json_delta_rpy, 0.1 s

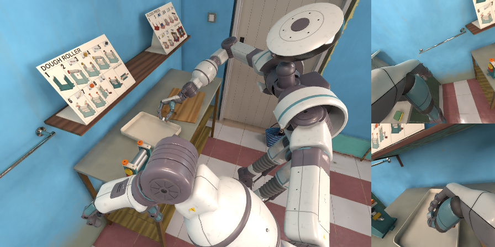R 667 -244 926, 25 68 -69, 94 -34 0, 14, tips 22 40 153, 34 75 154, 9 74 155. L 656 565 1295, 0 0 -100, -100 0 0, 119, tips 21 14 152, 30 -130 154, 6 -130 154. Base. Camera 516 785 1796, 1 -75 -67, -100 -1 0

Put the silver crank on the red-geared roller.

{"right": {"position": {"x": 3.6, "y": 24.2, "z": 2.9}, "rotation": {"roll": 2.9, "pitch": -0.8, "yaw": -0.1}, "grip": 0.00}}
